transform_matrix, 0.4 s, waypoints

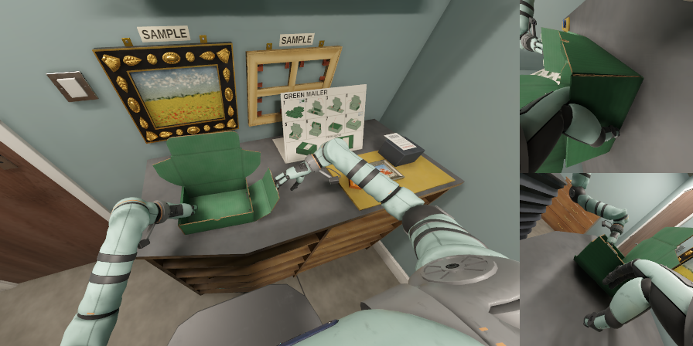R 437 -241 68, 4 31 -95, 10 95 31, 54, tips 13 8 105, 17 73 106, 4 76 105. L 478 112 16, 55 4 -83, 3 100 7, 3, tips 12 -30 104, 17 -45 103, 4 -46 103. Base. Head -18 44. Camera 104 -26 565, 64 -22 -74, -31 -95 2
right matrix: -0.994 0.099 0.036 0.437 0.105 0.946 0.307 -0.241 -0.004 0.309 -0.951 0.068; gripper: 0.054; thumb: 0.013 0.008 0.105; index: 0.017 0.073 0.106; middle: 0.004 0.076 0.105
left matrix: -0.834 0.035 0.550 0.478 0.066 0.997 0.038 0.112 -0.547 0.068 -0.834 0.016; gripper: 0.003; thumb: 0.012 -0.030 0.104; index: 0.017 -0.045 0.103; middle: 0.004 -0.046 0.103
base: 0.000 0.000 0.000
head: -0.313 0.763

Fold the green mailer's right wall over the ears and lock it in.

right matrix: -0.995 0.094 0.046 0.443 0.105 0.891 0.442 -0.189 0.001 0.444 -0.896 0.079; gripper: 0.052; thumb: 0.013 0.006 0.105; index: 0.018 0.072 0.106; middle: 0.004 0.072 0.105
left matrix: -0.822 0.037 0.568 0.479 0.068 0.997 0.034 0.111 -0.565 0.067 -0.822 0.006; gripper: 0.000; thumb: 0.018 -0.065 0.084; index: 0.017 -0.027 0.094; middle: 0.004 -0.039 0.100
